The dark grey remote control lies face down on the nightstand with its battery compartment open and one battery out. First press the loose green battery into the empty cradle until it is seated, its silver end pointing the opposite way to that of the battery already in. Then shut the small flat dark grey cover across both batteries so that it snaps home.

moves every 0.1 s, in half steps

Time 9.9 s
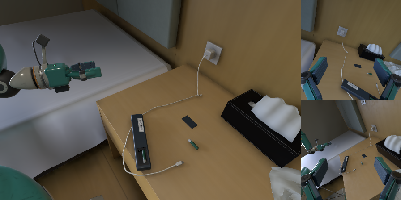C545 R577553254464508593586541530096e540509186 L462574358591507542541465416096e395500347

R500498500 L500498500
L514504495500508503500
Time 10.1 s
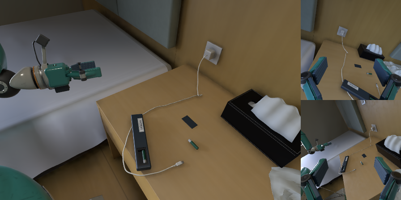C545 R578553254464508593586541530096e540509186 L462574358591507541541465416096e395500347

L535514486502522509500
L554522479505534514500
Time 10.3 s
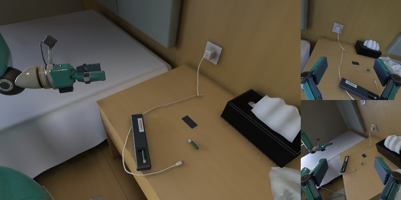C545 R578553254464508593586541530096e540509186 L467576356594511532534467412096e397500347

L565528473506542518500
L575534470507548522500
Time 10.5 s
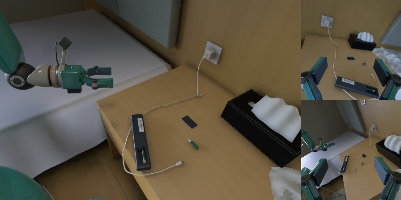C545 R578553254464508593586541530096e540509186 L475580353597517516521471407096e401500348

R499496498 L583538467509552526460
L586540465513552528460
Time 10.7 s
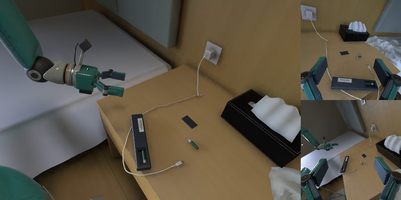C545 R577553254464508593586541530096e540509186 L484584349597526498504476403096e407500348

L586540465516552528460
L585542466519552531500
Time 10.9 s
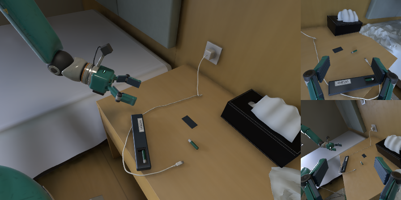C545 R577553254464508593586541530096e540509186 L494589345591536481487482403082e415500347

L583542467521550531460
L581542468523550530460
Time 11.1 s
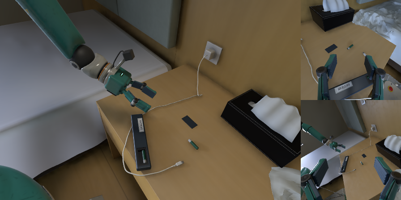C545 R577553254464508593586541530096e540509186 L503594342582548468471487405056e424501346

L579542468526550531467
L578544471529548531500
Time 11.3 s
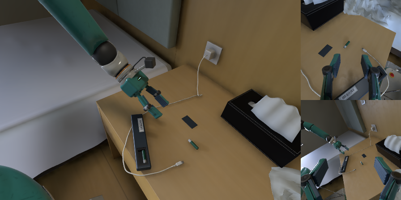C545 R578553254464508593586541530096e540509186 L512599339568561459454492411041e433503344

L577544472530546530500
L572546473532544529500
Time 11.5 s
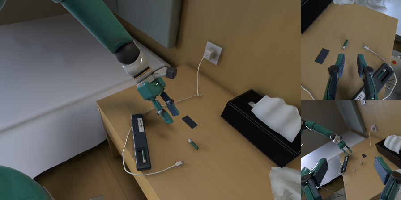C545 R578553254464508593586541530096e540509186 L520604336554572456440496420029e444507341

L569546475531542527500
L563542477531538524500
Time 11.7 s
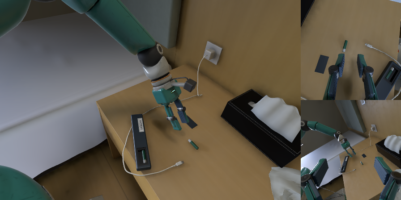C545 R578553254464508593586541530096e540509186 L528609333540581457429498430029e454512337

L554540482529534521500
L545534486524526515500
